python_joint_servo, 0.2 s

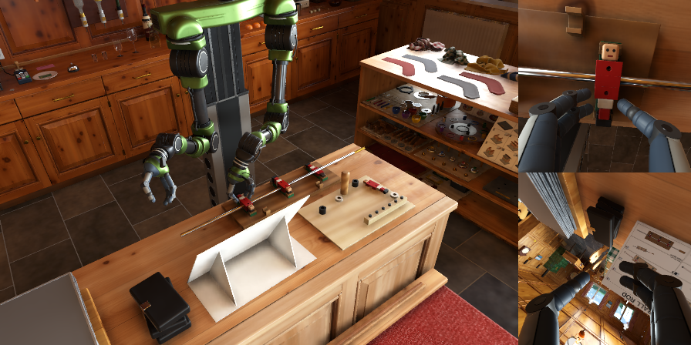R joints 50 -10 136 0 -38 -144, 434 -557 1146, 77 -32 -55, -9 80 -60, 41, tips 0 -30 145, 12 29 147, -12 29 147. L joints -53 12 98 21 -77 144, 359 -209 932, 3 2 -100, 0 -100 -2, 35, tips 0 27 145, 12 -27 147, -12 -23 146. Torso joints 690. Base. Camera 1492 -835 1967, -69 44 -58, 57 82 -6
right.servo_j([0.870, -0.179, 2.380, 0.008, -0.666, -2.522])
right.gripper.move(0.041)
right.move_thumb(0.000, -0.030, 0.145)
right.move_index(0.012, 0.029, 0.147)
right.move_middle(-0.012, 0.029, 0.147)
left.servo_j([-0.929, 0.216, 1.709, 0.374, -1.350, 2.510])
left.gripper.move(0.035)
left.move_thumb(0.000, 0.027, 0.145)
left.move_index(0.012, -0.027, 0.147)
left.move_middle(-0.012, -0.023, 0.146)
torso.move(0.690)
base.move(0.000, 0.000, 0.000)

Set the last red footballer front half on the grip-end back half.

right.move_thumb(0.000, -0.030, 0.146)
right.move_index(0.012, 0.028, 0.147)
right.move_middle(-0.012, 0.028, 0.147)
left.gripper.move(0.042)
left.move_thumb(0.000, 0.030, 0.145)
left.move_index(0.012, -0.030, 0.147)
left.move_middle(-0.012, -0.028, 0.146)
